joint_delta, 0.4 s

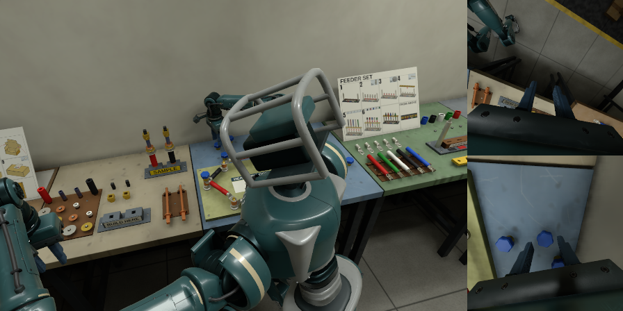R joints 101 38 -110 56 -75 84 -51, 595 -340 54, 0 0 -100, 92 -39 0, 47. L joints 153 72 -124 92 109 -116 -7, 371 449 267, 0 -1 -100, 43 90 -1, 33. Torso joints 270. Base. Camera -190 444 822, 52 -59 -62, -78 -62 -6

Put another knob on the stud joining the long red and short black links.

R496501499503498495502500
